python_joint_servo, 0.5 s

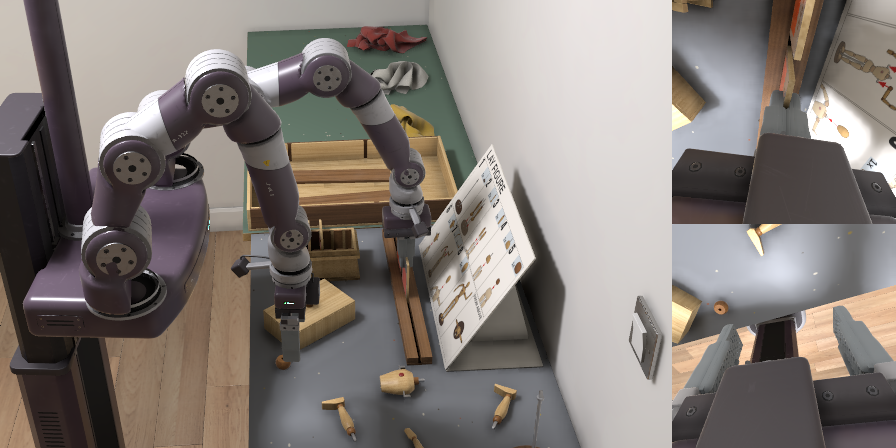R joints -13 16 27 124 0 13 13, 325 -130 1005, 0 0 -100, 0 -100 0, 94. L joints 8 72 -12 93 0 27 89, 523 250 894, 1 0 -100, 99 11 1, 4. Torso joints 818. Base. Camera 481 -1432 2114, -5 83 -56, 100 5 -2
right.servo_j([-0.219, 0.274, 0.479, 2.169, -0.001, 0.219, 0.220])
right.gripper.move(0.094)
left.servo_j([0.132, 1.254, -0.215, 1.616, 0.000, 0.474, 1.553])
left.gripper.move(0.004)
torso.move(0.818)
base.move(0.000, 0.000, 0.000)

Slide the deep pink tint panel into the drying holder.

right.servo_j([-0.219, 0.273, 0.480, 2.170, -0.001, 0.218, 0.220])
left.servo_j([0.132, 1.159, -0.221, 1.673, 0.000, 0.517, 1.552])
left.gripper.move(0.000)
